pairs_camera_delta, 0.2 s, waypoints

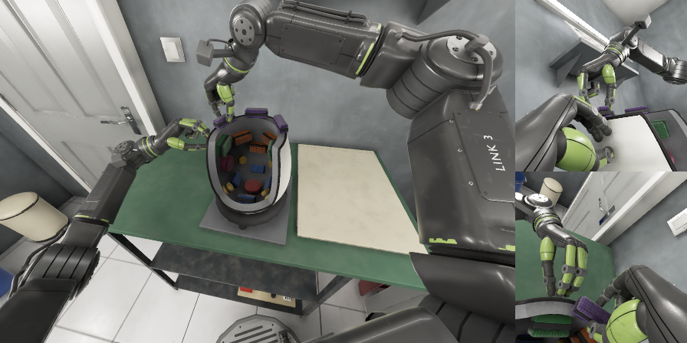R -94 -153 475, 3 70 71, -79 -42 44, 11, tips 15 29 124, 15 65 126, 7 45 64, -10 43 57, -22 42 52. L -149 -87 490, 95 26 19, -31 91 29, 12, tips 15 -33 125, 24 -60 125, 6 -60 125, -10 -40 66, -21 -39 59. Base. Camera 501, 0 -73 -68

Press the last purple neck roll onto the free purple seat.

R: position x=+0 y=-6 z=-6 rotation rx=-0.1 ry=+0.0 rz=+0.0 grip=+5 thumb thumb_x=+0 thumb_y=-3 thumb_z=+0 index index_x=+0 index_y=+3 index_z=+0 middle middle_x=+0 middle_y=+0 middle_z=+0 ring ring_x=+0 ring_y=+0 ring_z=+0 little little_x=+0 little_y=+0 little_z=+0 | L: position x=-7 y=+0 z=-5 rotation rx=-0.1 ry=-0.7 rz=+0.7 grip=-1 thumb thumb_x=+0 thumb_y=+0 thumb_z=+0 index index_x=+0 index_y=+0 index_z=+0 middle middle_x=+0 middle_y=+0 middle_z=+0 ring ring_x=+0 ring_y=+0 ring_z=+0 little little_x=+0 little_y=+0 little_z=+0 | base forward=+0 left=+0 turn_left=+0.0
